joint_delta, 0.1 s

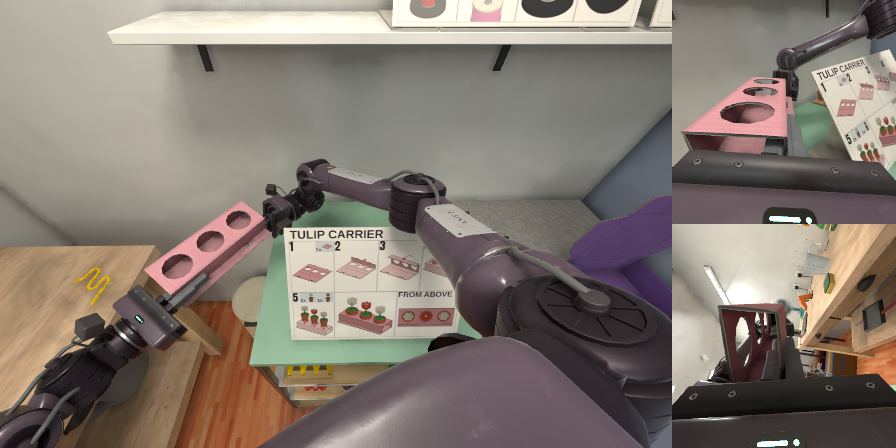R joints 68 27 -80 46 -67 79 -96, 554 -50 1092, -24 97 4, 22 10 -97, 3. L joints 43 67 -78 115 11 23 -136, 480 55 1108, 40 -91 0, -89 -39 -24, 3. Torso joints 833. Base. Head -32 47. Camera 124 -41 1543, 57 -35 -74, -52 -85 0

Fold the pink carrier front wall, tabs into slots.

R502499496501500503501497 L498498488506508487491497 B500500500
